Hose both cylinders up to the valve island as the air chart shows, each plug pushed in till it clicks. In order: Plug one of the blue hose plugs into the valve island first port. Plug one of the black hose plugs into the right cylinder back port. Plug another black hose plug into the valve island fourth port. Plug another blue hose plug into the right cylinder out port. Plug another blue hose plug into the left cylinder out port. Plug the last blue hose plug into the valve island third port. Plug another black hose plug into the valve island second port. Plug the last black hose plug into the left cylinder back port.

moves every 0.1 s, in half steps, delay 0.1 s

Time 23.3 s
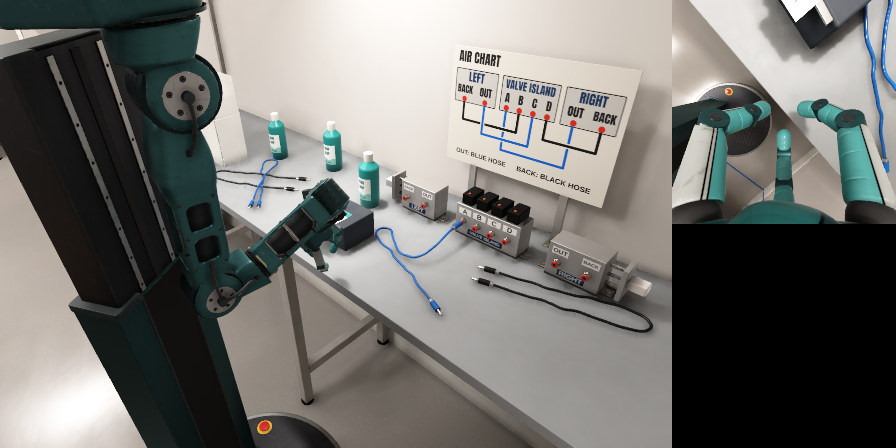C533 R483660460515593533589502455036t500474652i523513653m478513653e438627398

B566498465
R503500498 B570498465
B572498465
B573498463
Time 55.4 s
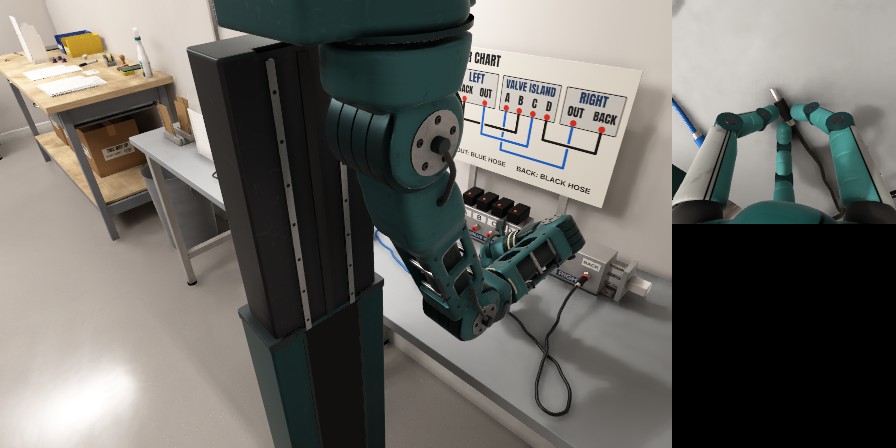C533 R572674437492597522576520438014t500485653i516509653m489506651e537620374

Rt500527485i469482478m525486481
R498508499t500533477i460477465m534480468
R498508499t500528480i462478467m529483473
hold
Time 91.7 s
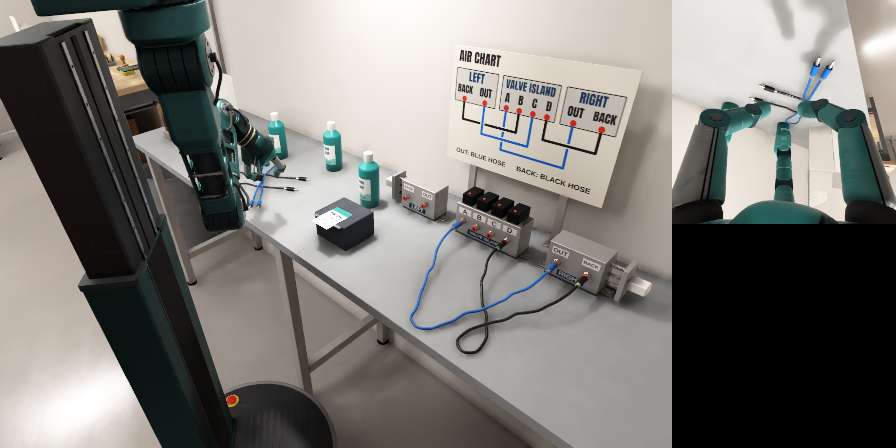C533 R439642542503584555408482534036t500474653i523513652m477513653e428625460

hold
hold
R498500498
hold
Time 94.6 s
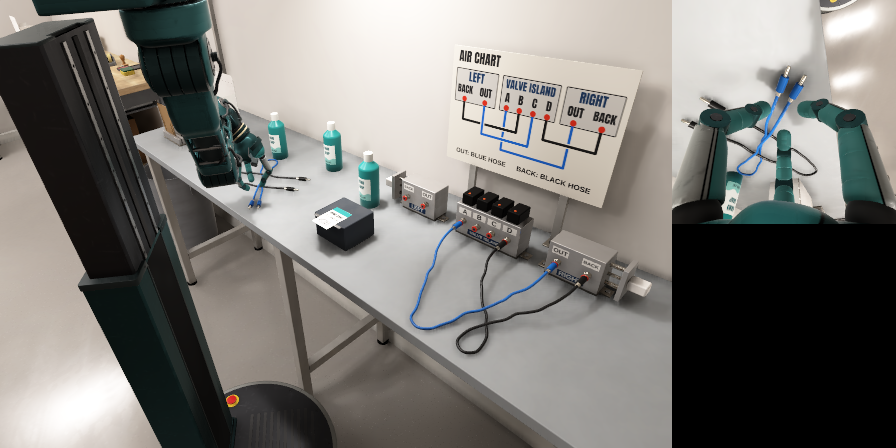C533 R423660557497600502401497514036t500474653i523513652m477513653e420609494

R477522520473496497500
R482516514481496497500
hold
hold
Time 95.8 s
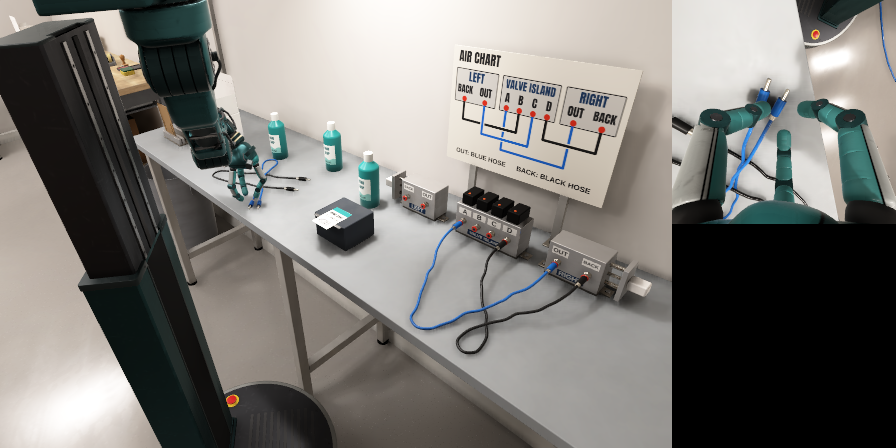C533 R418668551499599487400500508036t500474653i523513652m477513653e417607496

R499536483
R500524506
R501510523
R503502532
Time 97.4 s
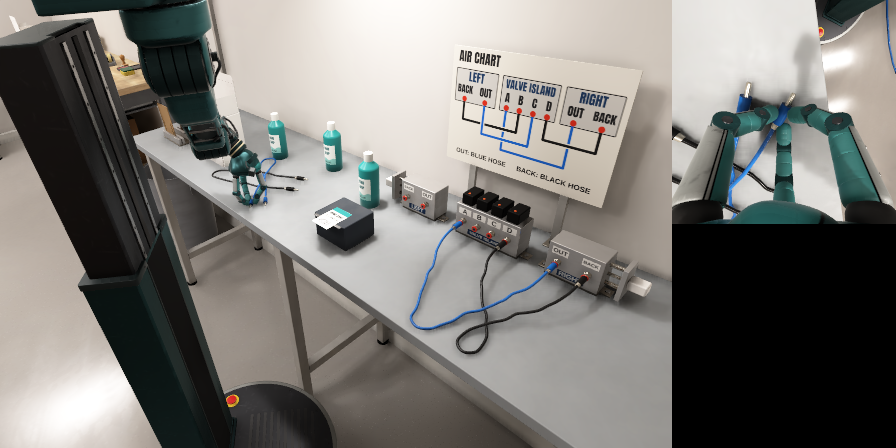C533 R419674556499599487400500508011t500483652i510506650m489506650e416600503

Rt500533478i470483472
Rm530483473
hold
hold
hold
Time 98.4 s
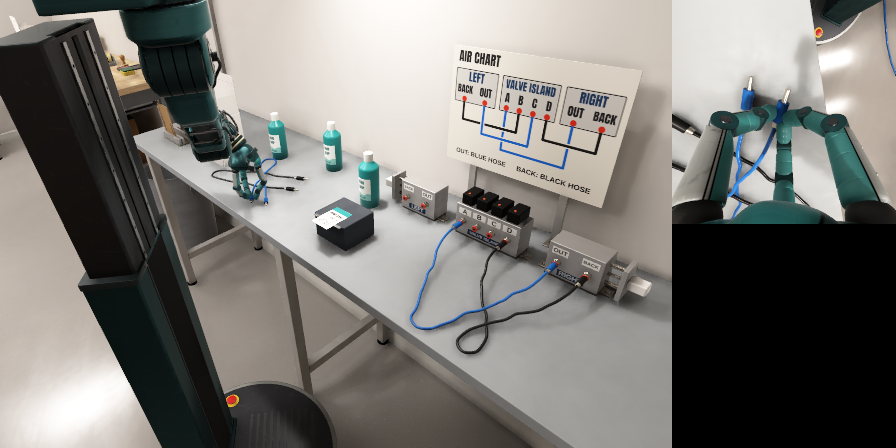C533 R420668556499599487400500510006t500482652i507504648m493504648e417601502

R566442516517522502500t500534478i472484474m529483473
R576448516533514502500t500532480i475485477m527484476
R587448516540516500500t500529484i479488482m523487482
R595444517538522499500t500531481i476486478m526485478
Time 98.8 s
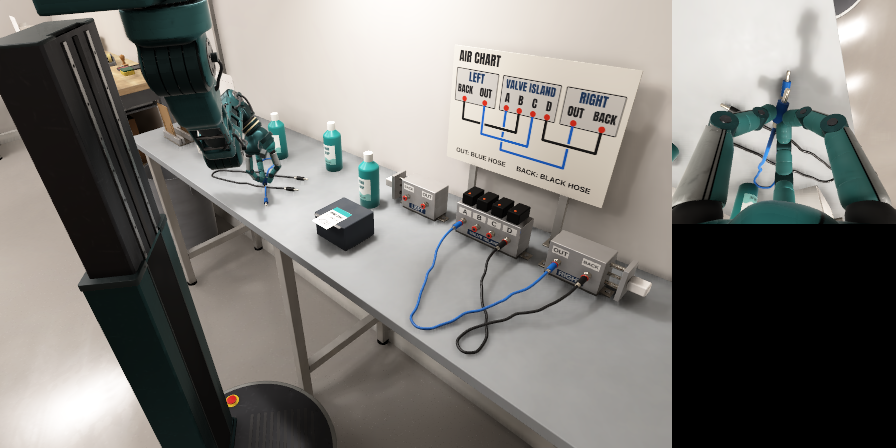C533 R437655561497600507403495525006t500482652i506504648m493504648e426608496

R599444515535528499500t500534478i473484474m529483474
R600448508537532500500t500532481i476486478m526485478
R591458487540536500500t500526486i482489485m520488485
R578472460543538500500
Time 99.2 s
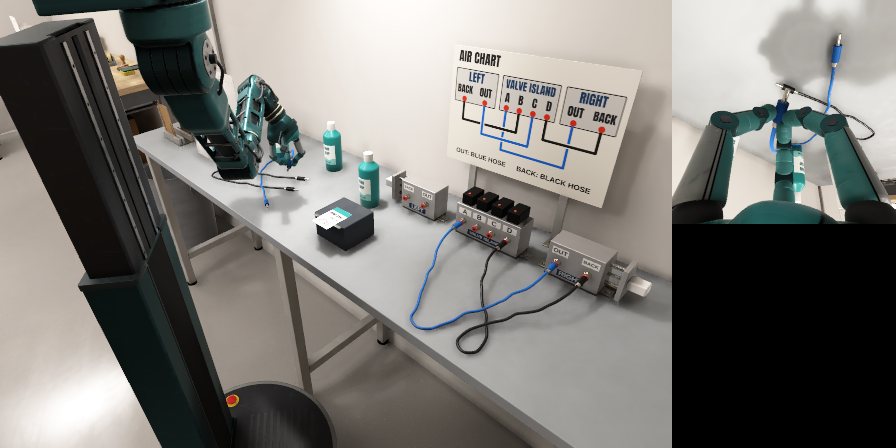C533 R457644562501594534411485543006t500481653i506504648m493504648e435612490

R563486438541542502500t500529483i479488482m523487481
R552496426539544505500t500532481i476486479m526485478
R543500424537544509500t500533479i475485476m527484475
R539502428535546512500t500528485i480489484m522488483
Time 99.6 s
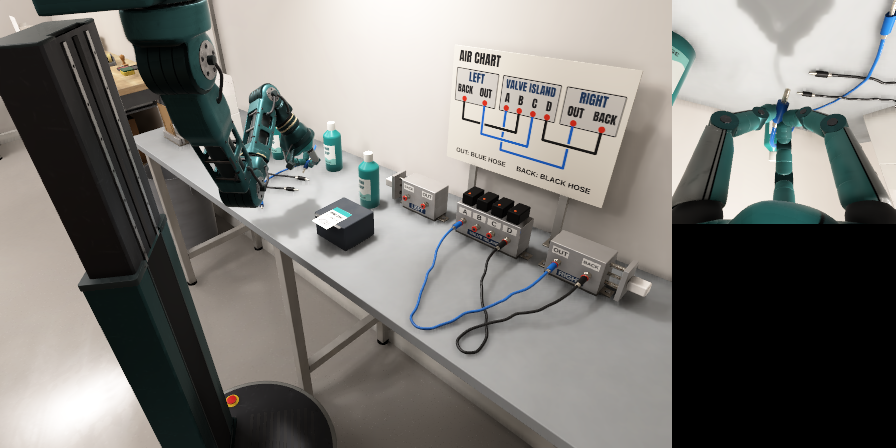C533 R468641551511583555426470560006t500481653i506504648m493504648e437620476

R537502434532546518500t500526485i482489485m520488484
R536502438531546519500
R533502441530546521500
R531502447527544524500
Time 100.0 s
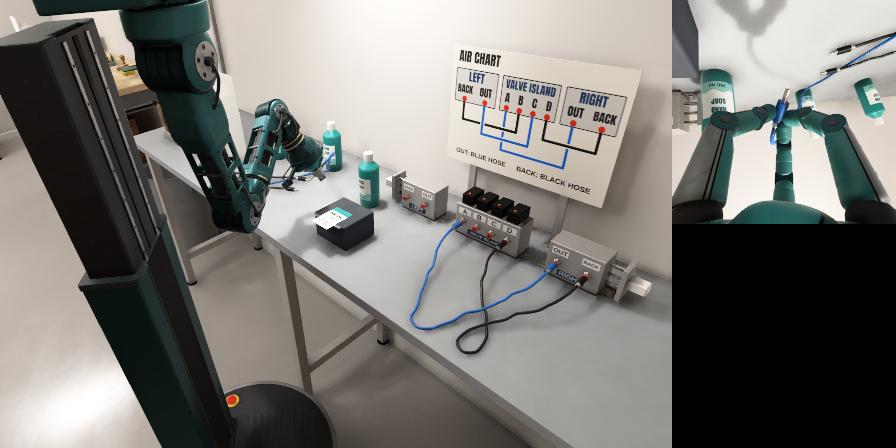C533 R476641537522570568453446570006t500481653i506504648m493504648e436625458

R528502450527544527500
R527500454526544528500
R526500456526544528500
R524502457529544528500
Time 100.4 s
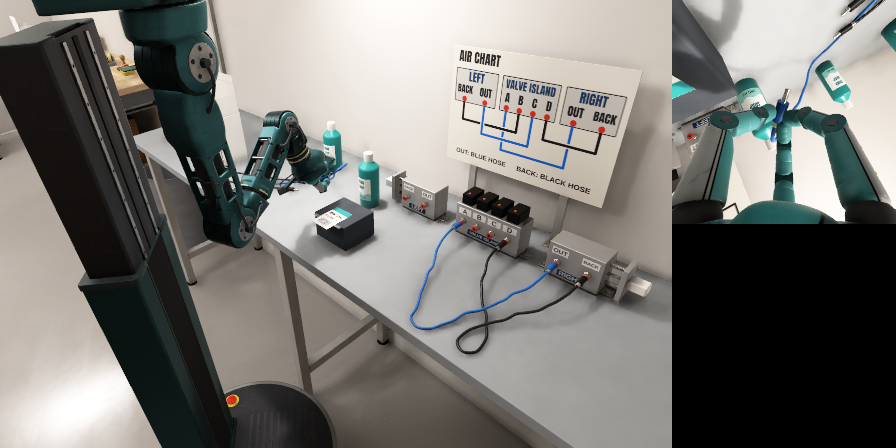C533 R483641526534560572493425566006t500481653i506504648m493504648e433627447

R523502459530542529500
R522500460529542531500
R522500463526542531500
R522502463525540532500
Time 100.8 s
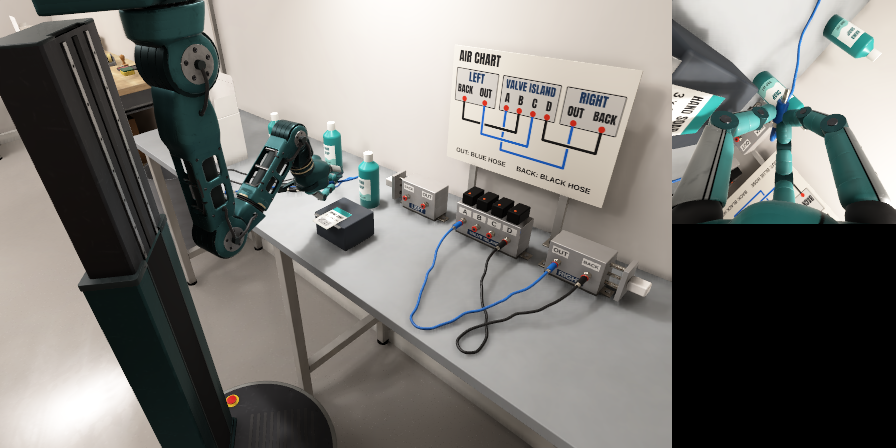C533 R488641518544554572529416545006t500481653i506504648m493504648e429627440

R520500465523540534500
R520498465524540537500
R522500463524540537500t500529483i479488482m523487481
R522500463521540537500t500532481i476486479m526485478
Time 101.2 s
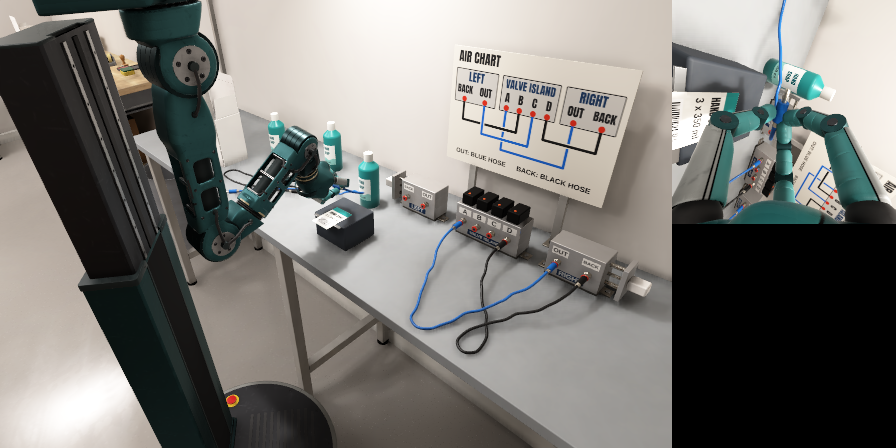C533 R492641511549553569556420522006t500481653i506504648m493504648e427627439

R522500463521540537500t500535478i473484475m529483474
R523498462519540538500i472484474m529483473
R526500459519540538500t500532480i475486477m526485477
R527500457519540536500t500530483i479488481m523487481
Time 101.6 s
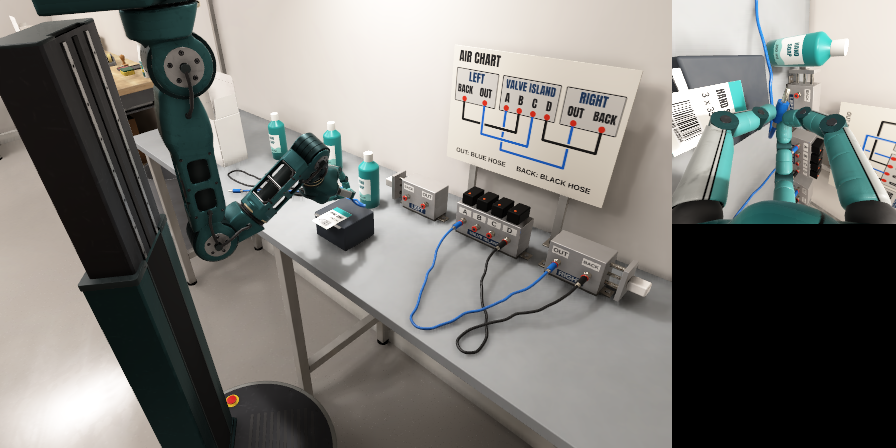C533 R497641501553559561580441487006t500481653i506503648m493504648e427627440

R529500458519542536500t500527486i482490485m520488485
R530500457516542536500
R536502462512544537500t500527485
R544506472510544540500
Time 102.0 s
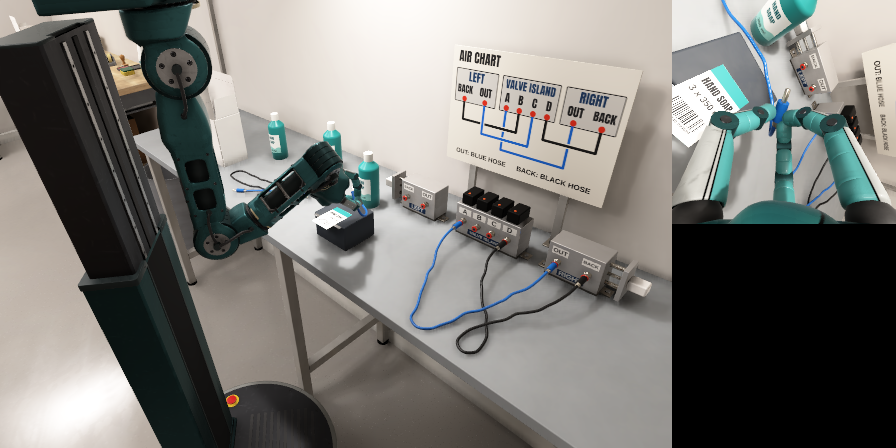C533 R503641493554565554584463460006t500481653i506503648m493504649e428627441

R555516489501542544500
R564524509492538549500
R573530527483536552500t500528484i481489484m521488483
R577532536476532551500t500530483i479488482m523487481
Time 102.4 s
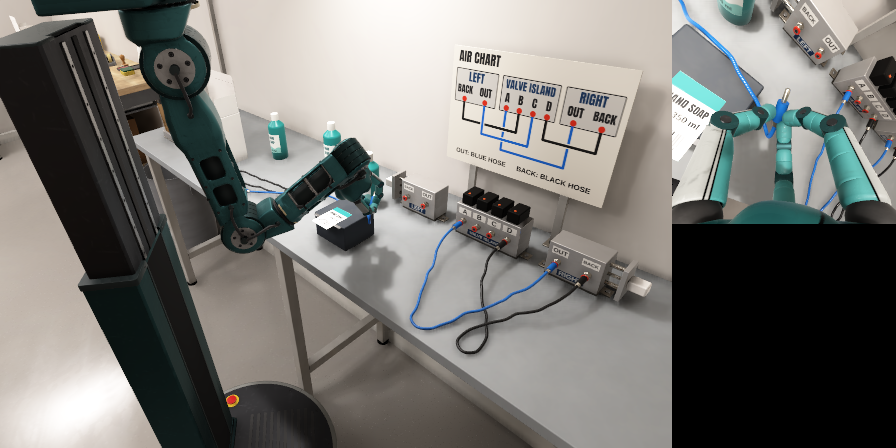C533 R514646492543582538576490436006t500481653i506503648m493504649e442626444

R575532539472526550500
R569530537468522549500t500533480i476486478m526485477
R560530534473522537500t500536477i472484473m529483472
R553534533486528519500
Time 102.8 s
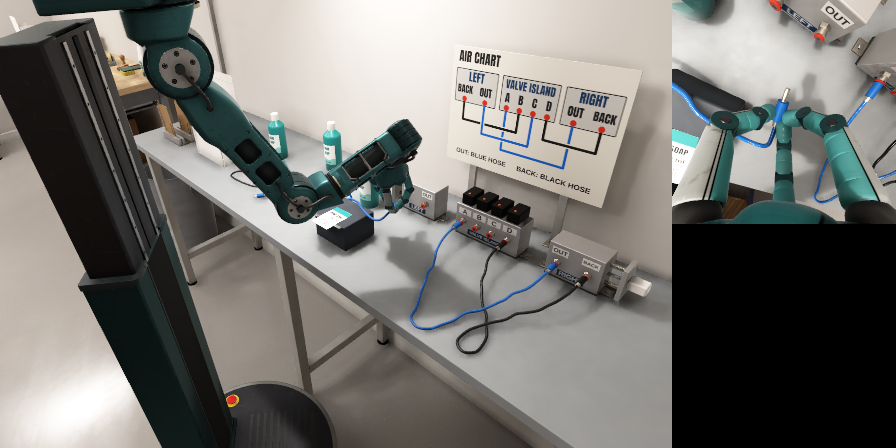C533 R530654500513599511563500422006t500481653i506503648m493504648e474614458

R546540530495526506500
R539544529
R533536526501504498500
R527522524
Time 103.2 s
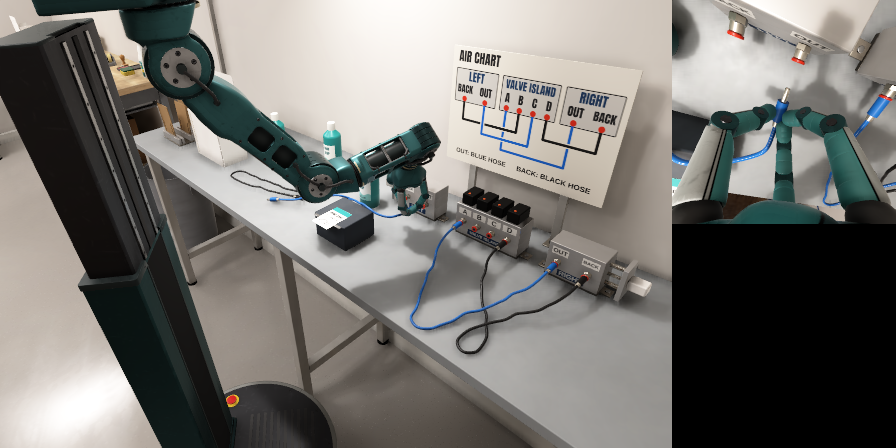C533 R538661505510599506553500415006t500481653i506503648m493504648e479609462

R521508518
Rt500531482i477487480m524486480
Rt500527485i481489484m520488484
hold
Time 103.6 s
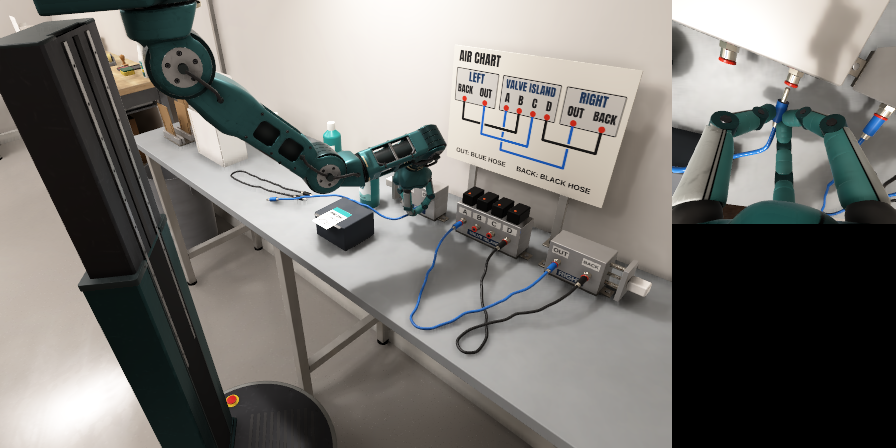C533 R541663509511599507553500415006t500481653i506503648m493504648e483605464

hold
hold
hold
R502502501498506499500
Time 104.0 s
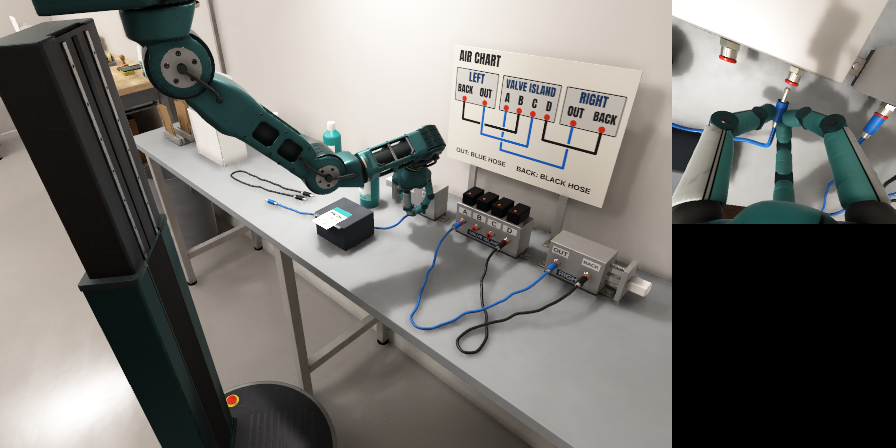C533 R541663508511599507553500415006t500481653i506503648m493504648e483605464

R502502501497510500500
R503502503
R507500504500502500500
R509500505
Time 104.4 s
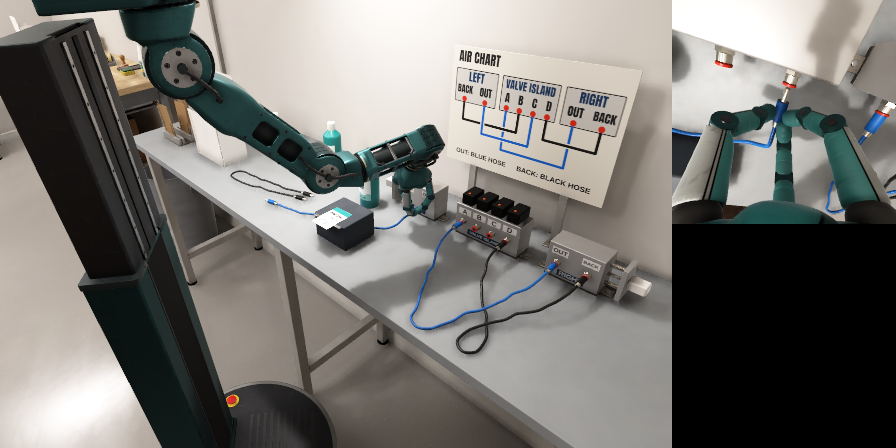C533 R542663509511599505549499413006t500481653i506503648m493504648e483605464

R508500507
R506500505
hold
Rt500531482i478487481m524486480
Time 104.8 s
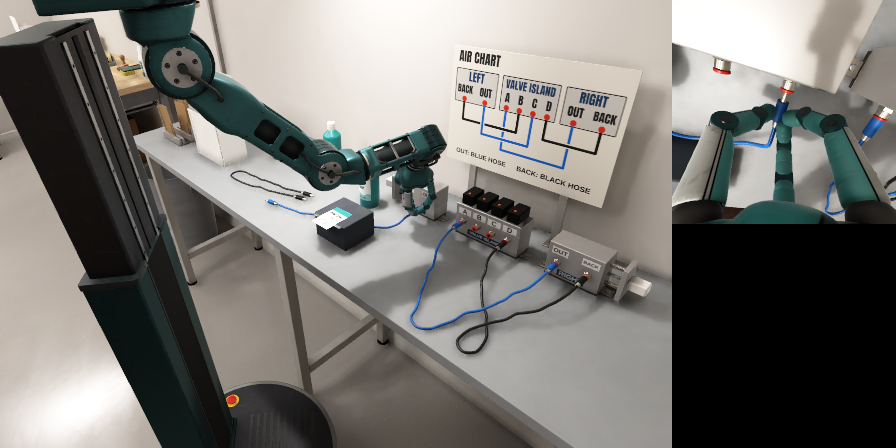C533 R543663510511599506549499413006t500481653i506503648m493504648e484604465

Rt500534480i475486477m527485477
Rt500536477i472484473m529483473
R503498503
R508498507
R512498511
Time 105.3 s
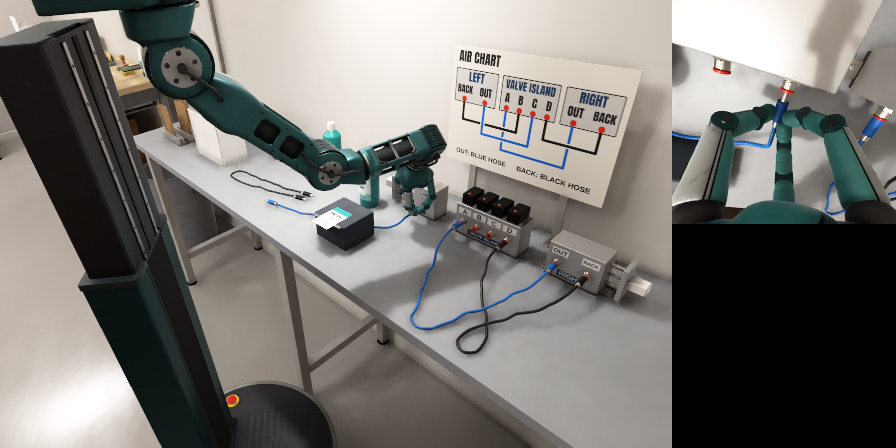C533 R543663510511599505549499413006t500481653i506503648m493504648e484604465

R517496515503500497500
R521494518
R521494518503502497500
R524494521504502495500
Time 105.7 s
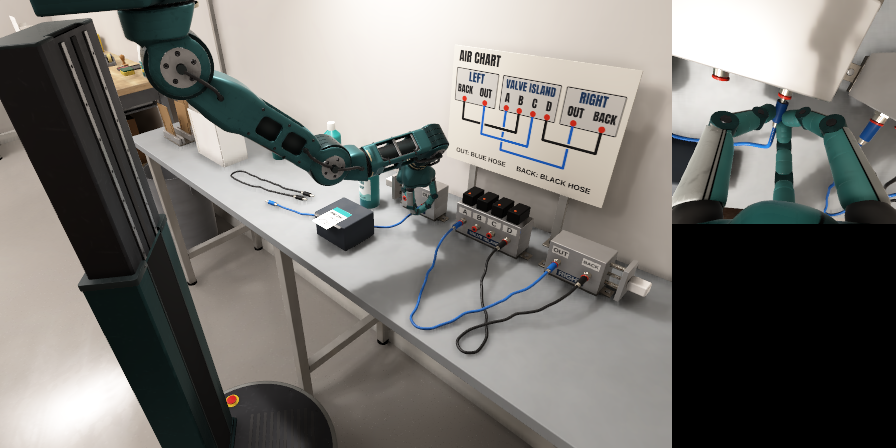C533 R544663511510599505549500413006t500481653i506503649m493504649e487601467

R524494521
R526492522504500493500
hold
R518496516
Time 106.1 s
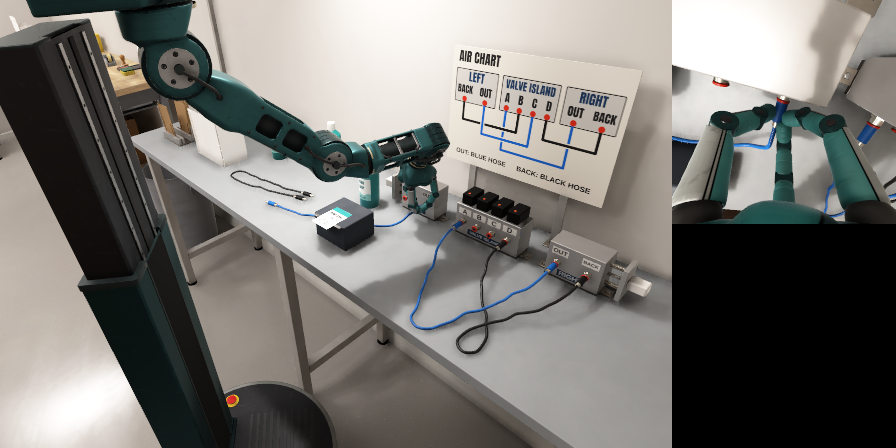C533 R545663512511599505548499412006t500481653i506503649m493504649e488600467

R512496511503500497500
R506498505
R502500501501500498500
R497500497500500500500
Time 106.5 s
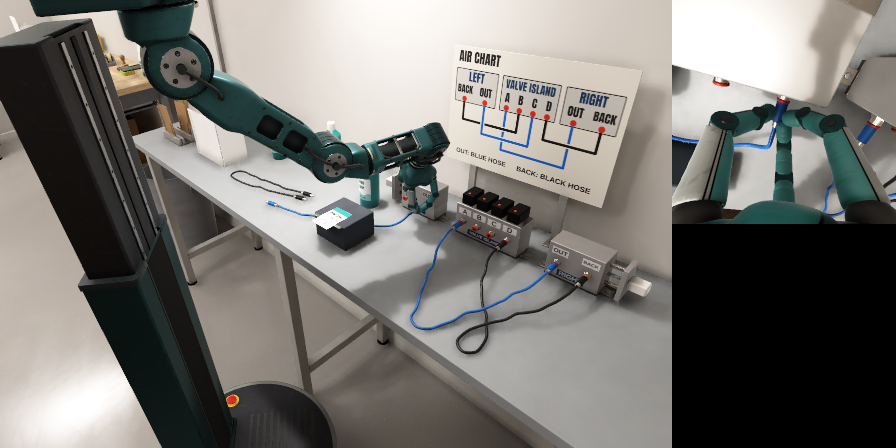C533 R545663512511599506549500413006t500481653i506503649m493504648e487600467

R495500496
Rt500534479i474485476m527484476
Rt500531482i477487480m524486480
Rt500532481i477486479m525486479
Rt500533480i475486477m526485477
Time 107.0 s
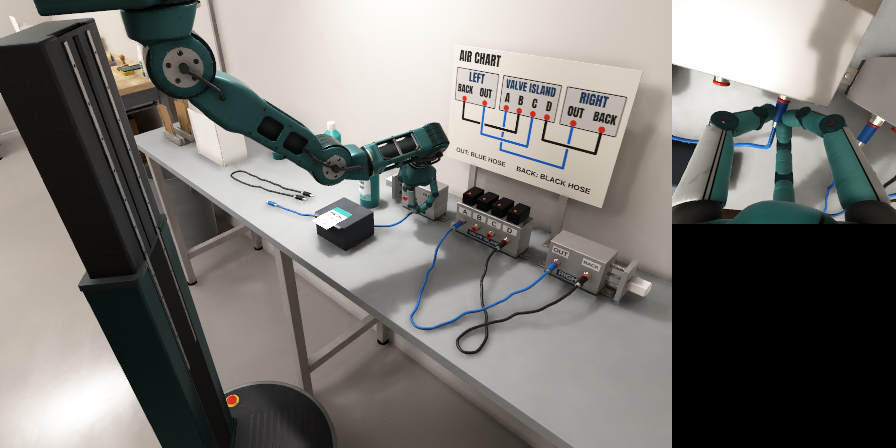C533 R545663512511599506549499413006t500481653i506503649m494504648e486601466

Rt500526486i483490485m519489485
Rt500511495i498499498m502499498
Rt500500499i511506503m490506503
Rt500498499i513507504m488507504
Rm487508505
Ri506503502m489506504
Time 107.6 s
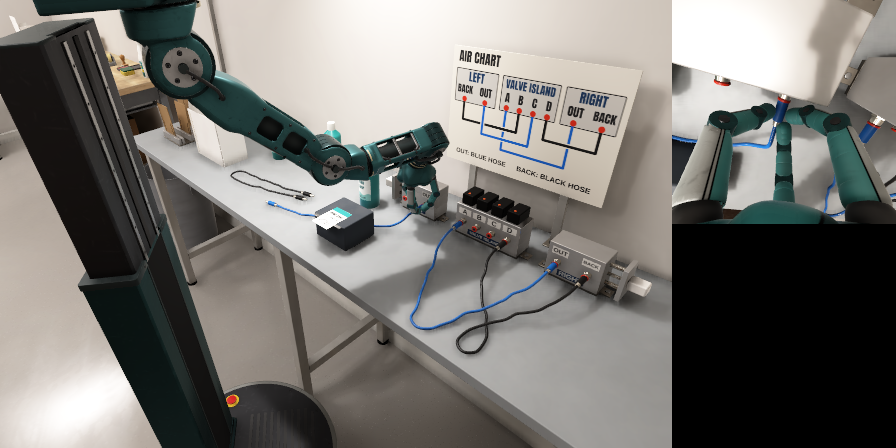C533 R545663511511599506549500413016t500479653i513507651m488507650e486602466

Rm497502501
Rm501499500
Rt500501500m503498499
hold
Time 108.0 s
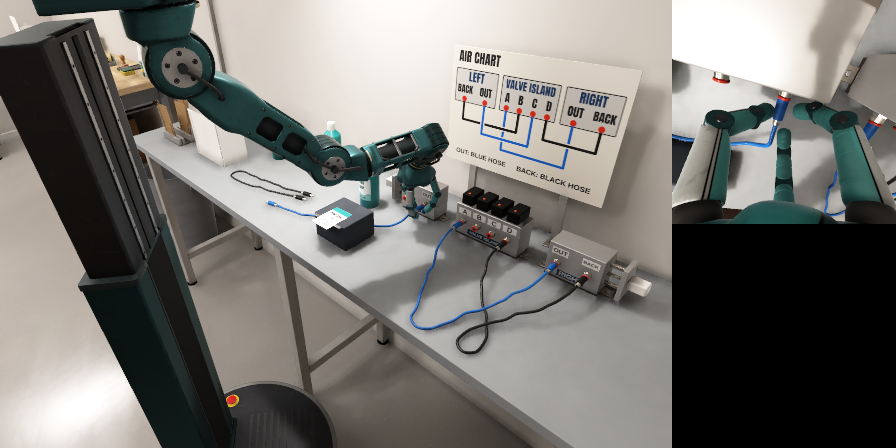C533 R544663511511599506549500413028t500478652i518510653m480512653e486602466

R500498500
R498494499t500498500i503502500m498501500
R492480493t500495500i505503500m496503500
R483464485t500495500
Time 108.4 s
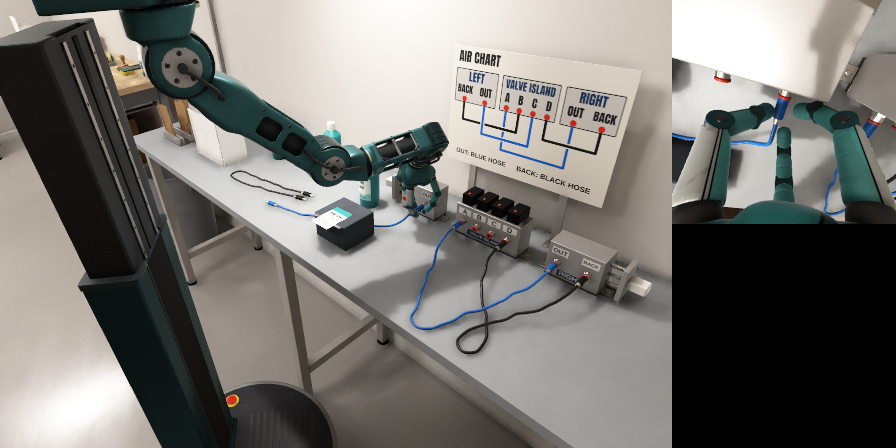C533 R544662511511599505549499413028t500478652i519511653m481511653e486602466

R474450478
R470448474t500499500
R479466482
hold
